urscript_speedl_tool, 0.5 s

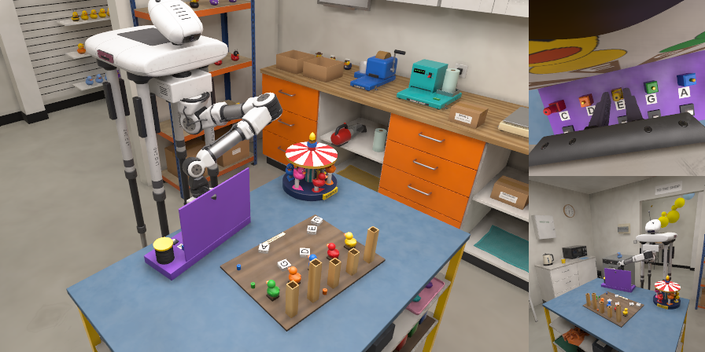R -200 926 1196, 21 96 -17, -63 0 -78, 24. Base. Camera 1846, 0 52 86, 100 0 0

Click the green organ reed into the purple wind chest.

speedl(in_tool([0.022, 0.002, -0.148, -0.04, 0.02, 0.09]), a=5)
rq_move(199)
set_base([0.000, 0.000, 0.000])
